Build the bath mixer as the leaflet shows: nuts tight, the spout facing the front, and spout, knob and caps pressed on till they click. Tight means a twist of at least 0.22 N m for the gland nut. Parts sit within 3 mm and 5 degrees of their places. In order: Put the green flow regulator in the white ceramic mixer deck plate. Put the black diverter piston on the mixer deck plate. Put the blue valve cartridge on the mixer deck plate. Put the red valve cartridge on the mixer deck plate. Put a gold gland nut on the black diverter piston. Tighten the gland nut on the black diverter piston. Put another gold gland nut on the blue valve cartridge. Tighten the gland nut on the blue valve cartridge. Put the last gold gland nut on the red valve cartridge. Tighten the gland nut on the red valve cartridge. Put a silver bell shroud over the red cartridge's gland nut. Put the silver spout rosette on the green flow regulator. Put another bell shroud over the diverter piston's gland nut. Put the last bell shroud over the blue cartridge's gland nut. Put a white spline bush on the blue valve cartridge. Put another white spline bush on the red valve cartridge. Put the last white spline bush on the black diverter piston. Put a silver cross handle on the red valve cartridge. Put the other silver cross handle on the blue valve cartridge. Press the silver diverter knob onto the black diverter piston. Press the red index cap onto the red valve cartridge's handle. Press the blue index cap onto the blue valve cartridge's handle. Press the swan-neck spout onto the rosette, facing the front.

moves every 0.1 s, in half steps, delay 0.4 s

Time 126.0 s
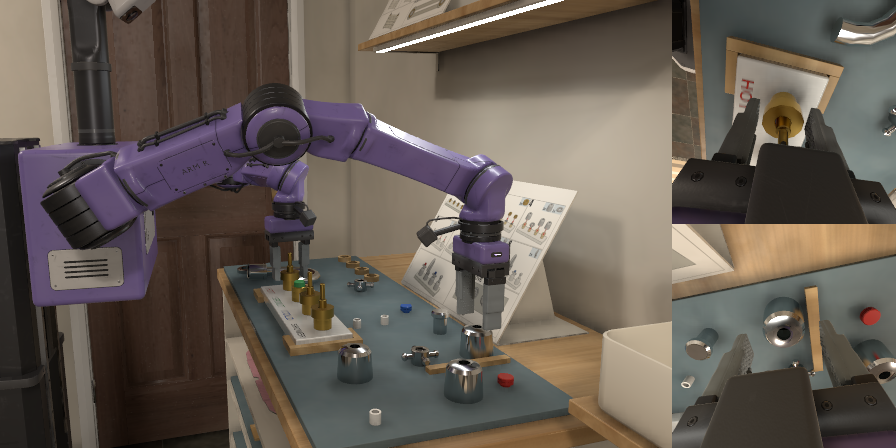C510 R557582482500600500529500404072e480503458 L475585561500600500593500536050e434533634

L498500500500352500500e498460500
L500498500500348500500
L500498500500348500500e499462496
L500498500500348500500
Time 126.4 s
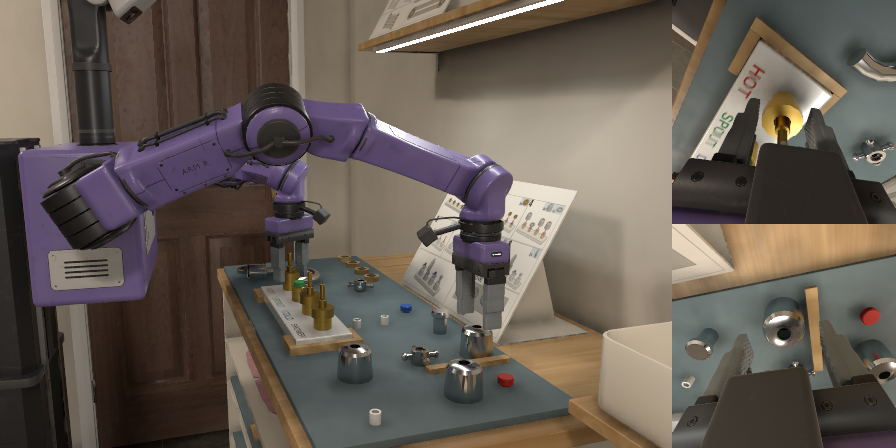C510 R557582482500600500529500404072e480503458 L475585561500600500549500587050e434529634

L500500500500348500500e500460492
L500500500500348500500
L500500500500348500500e498460491
L500500500500348500500
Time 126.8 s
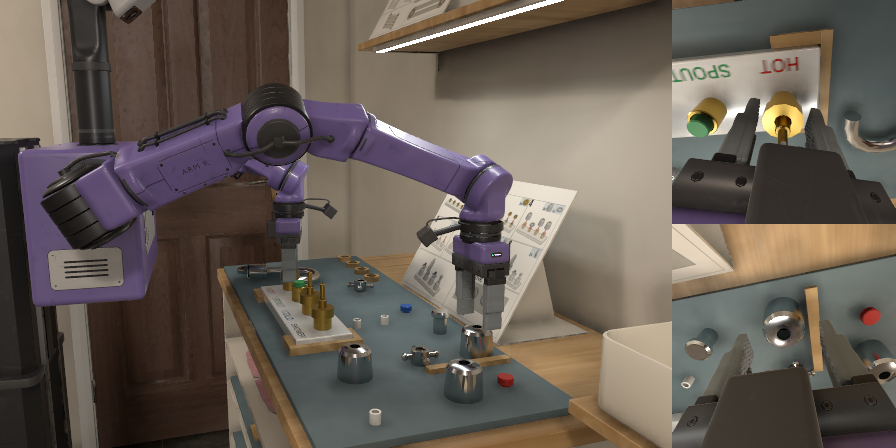C510 R557582482500600500529500404072e480503458 L475585561500600500477500597050e434522634

L500500500500348500500e498458487
L500500500502348500500
L500498500502348500500e499456485
L500498500500348500500
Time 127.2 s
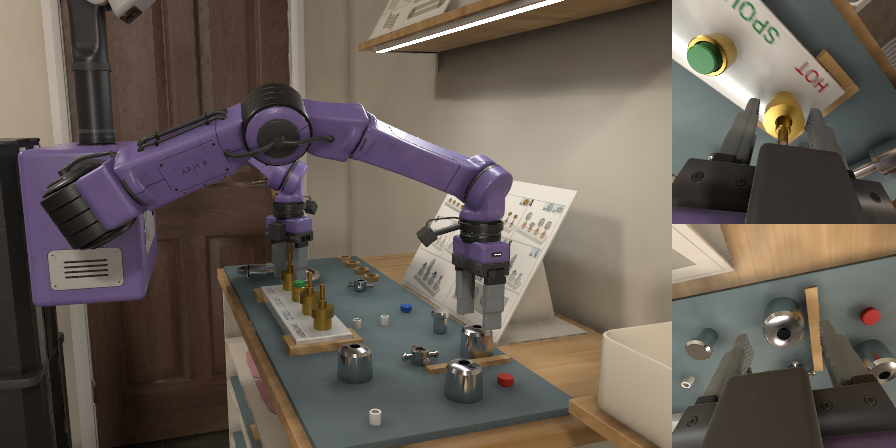C510 R557582482500600500529500404072e480503458 L475585561500600499412500547050e433515632

L500498500500350500500e495456483
L500500502500350500500
L500500502500348500500e494452476
L500500500500348500500
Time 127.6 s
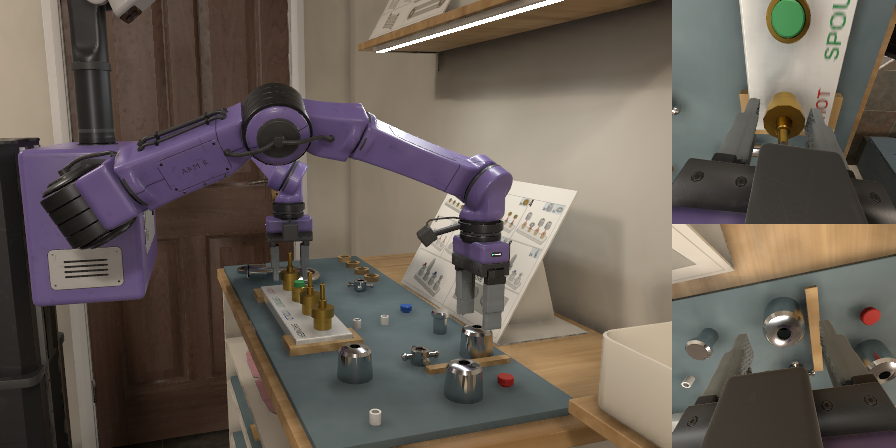C510 R557582482500600500529500404072e480503458 L476585561500600500407500465050e433507630

L498498500500350500500e493450472
L500498500500368500500
L500498500500392500500
L500500500500432500500
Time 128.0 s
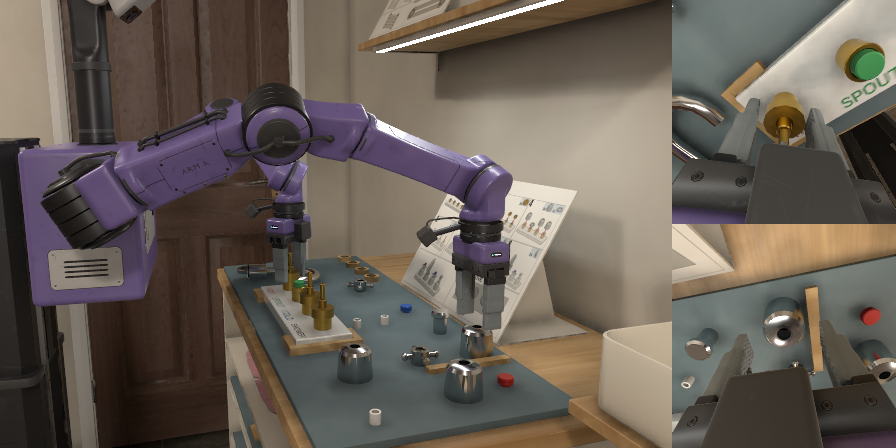C510 R557582482500600500529500404072e480503458 L475585561500600500475500403050e432499626

L500500500500464500460
L500500500500488500460
L500500500500498500460
L500500500500500500490
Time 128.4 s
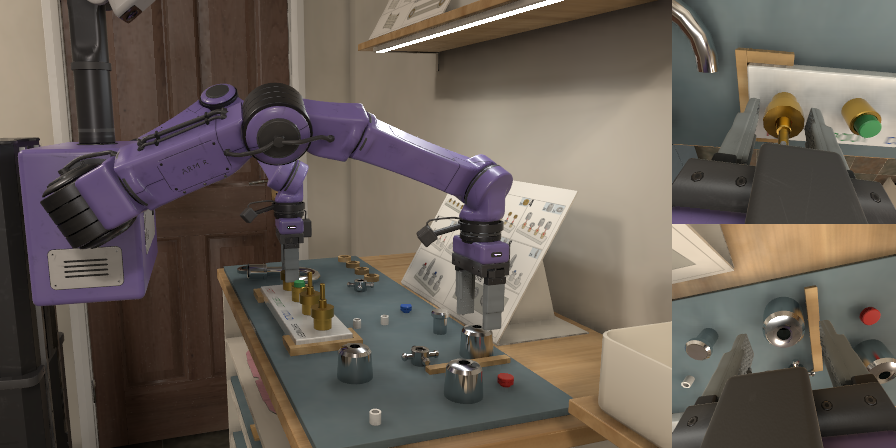C510 R557582482500600500529500404072e480503458 L475585561500600500529500404050e431492621

L500500500500504500490
L500500500500524500490e502516513
L500500500500554500500
L500500500500594500500
L500500500500626500500e506548532
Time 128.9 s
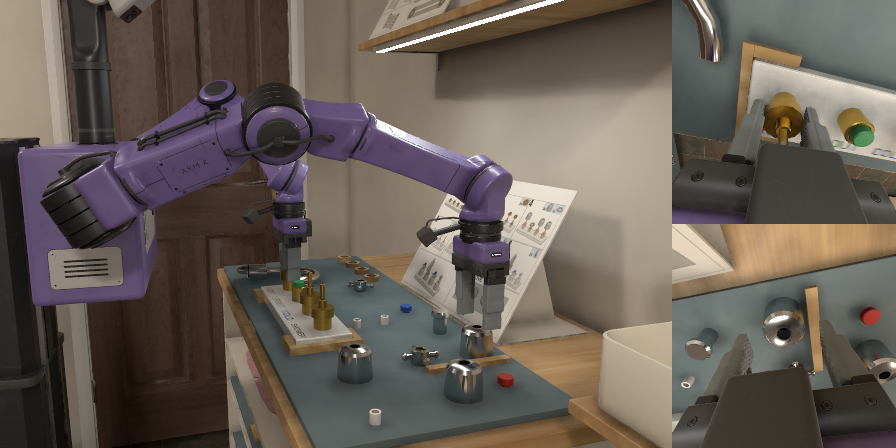C510 R557582482500600500529500404072e480503458 L476585561500600500534500406040e431491621

L500500500500646500500
L500500500500656500500e506560534
L500500502500658500500
L500500502500658502500e505558527
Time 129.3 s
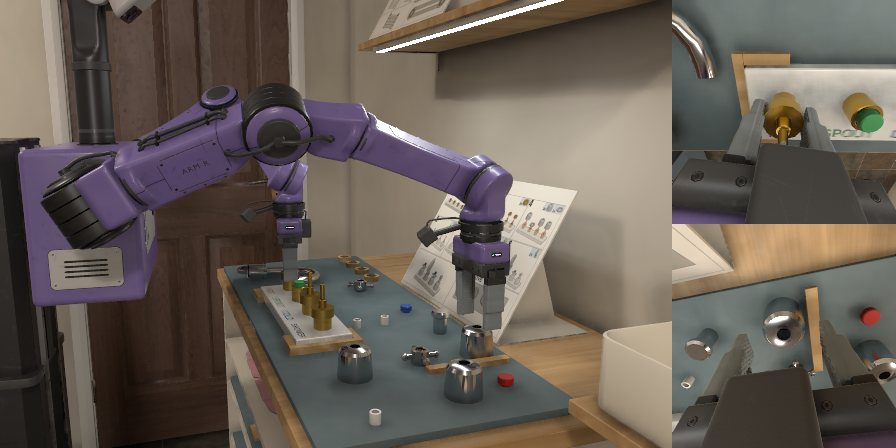C510 R557582482500600500529500404072e480503458 L476585561500600500493500400040e432496624

L500500502500658502500
L500500502500658502500e504554523
L500500502500658502500
L500500502500658500500e503552517
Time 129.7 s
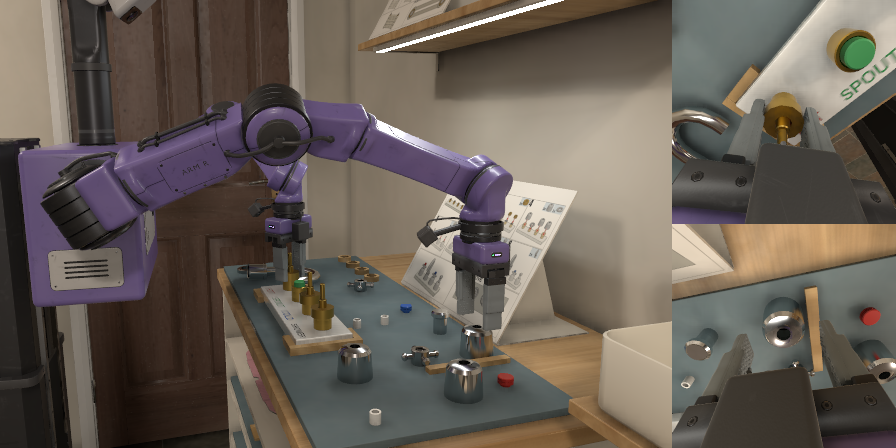C510 R557582482500600500529500404072e480503458 L475585561500600500419501441040e433505629

R500506502 L500500502500658500500
R500514502 L502500502500658500500e502550513
R498528502502500500500 L502500502500660500500
R498538502 L502500502500660500500e500548510
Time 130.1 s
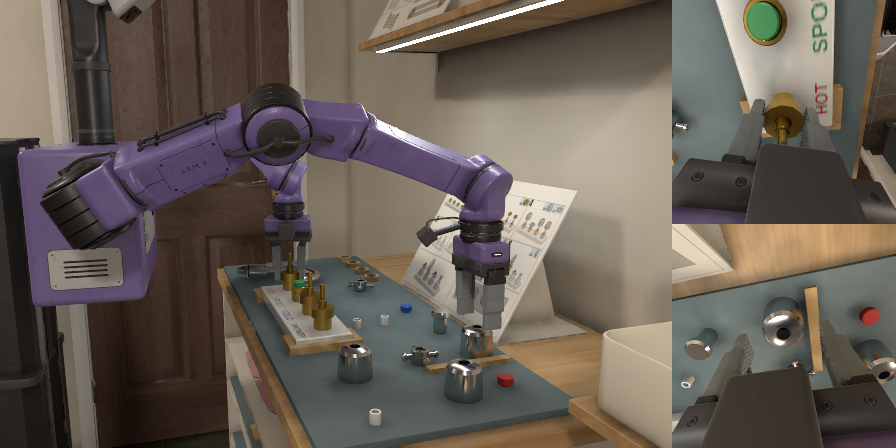C510 R557582482500600500529500404072e480503458 L475585561500600500407500536040e433513632

R500540500 L502500502500658500500
R500534500 L502500500500658500500e501548506
L502500500500658500500
R500510500500500500460 L502500500500656500500
